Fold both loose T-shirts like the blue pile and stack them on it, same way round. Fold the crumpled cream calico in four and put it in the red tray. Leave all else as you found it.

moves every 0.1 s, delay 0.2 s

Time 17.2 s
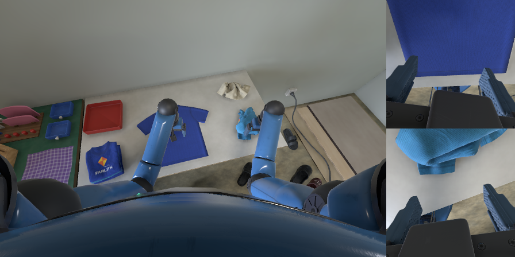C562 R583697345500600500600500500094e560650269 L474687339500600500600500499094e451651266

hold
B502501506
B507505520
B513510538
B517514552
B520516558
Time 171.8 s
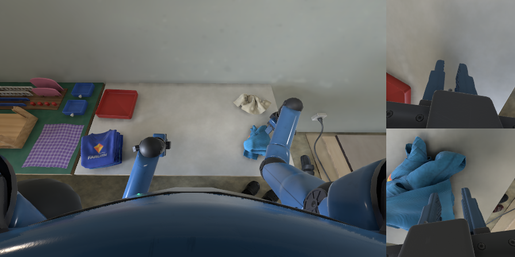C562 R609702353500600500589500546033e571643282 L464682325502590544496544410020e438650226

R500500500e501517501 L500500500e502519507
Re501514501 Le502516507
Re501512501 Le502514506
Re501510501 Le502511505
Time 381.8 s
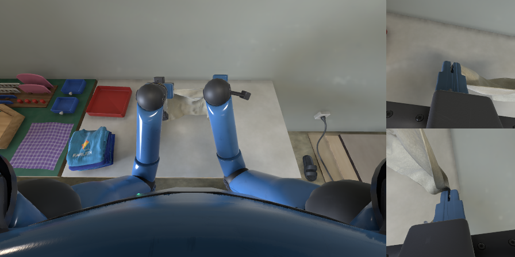C562 R528627365522568570501428569002e538647276 L470627366501564577600500499002e453650271

hold
hold
hold
R500500493499500500500 L500499493499500500500
R500500486498500500500 L500500486498500500500
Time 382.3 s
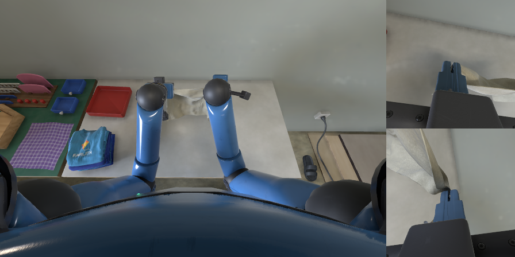C562 R528627365522568570501428569002e538647276 L470627366501564577600500499002e453650271

R500500478497500500500 L500500478497500500500
R499501472496501500500 L499501473496500500500
R499504470496501500500 L499503470495500500500
R500507471497500501500 L500506470494500500500
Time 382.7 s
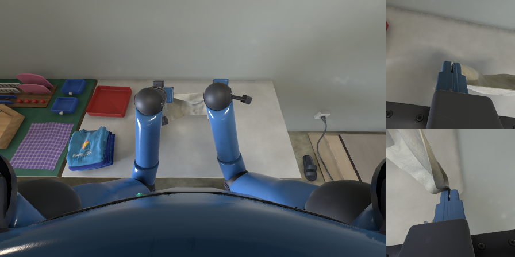C562 R528628358522570568501430572002e538648273 L470628359501567575600500498002e452650268

R500513475497500501500 L500512475494500500500
R500518481496500501500 L500517481494500500500
R500523488494500500500 L500524488494500500500
R500527495493500500500 L500528495495500500500
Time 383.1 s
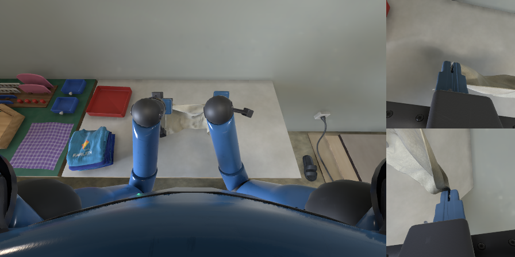C562 R528631348521573565502433574002e541650266 L469631348501572570600500498002e451652262

R500527503494500500500 L500527503496500500500
R500525510496500499500 L500525510
R500523517497500499500 L500523517499500500500
R500521521498500500500 L500521521499500500500
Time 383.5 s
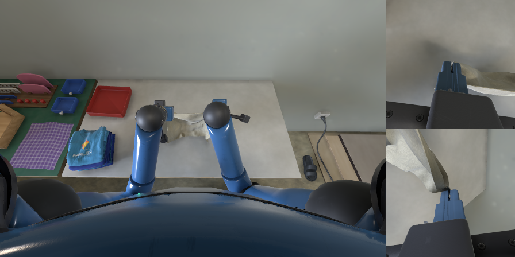C562 R528643346522579558502441580002e544652261 L470643346501577563600500498002e448653256

R500520521 L500520521499500500500
R500520520499500500500 L500520520499500500500
R501520519499500500500 L500520518499500500500
R500520518 L500520518499500500500
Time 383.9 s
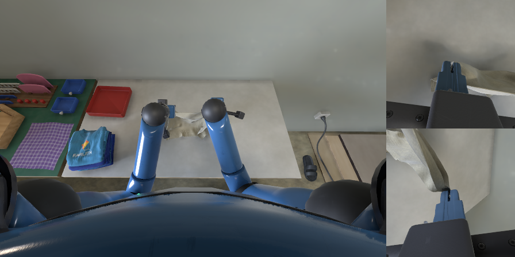C562 R528653354522580555501443582002e544652262 L470653355501578562600500498002e448653256

R500520518499500500500 L501520519
R500520519 L500520519499500500500
R500520520499500501500 L500520519
R501519520499500501500 L500520519499500500500
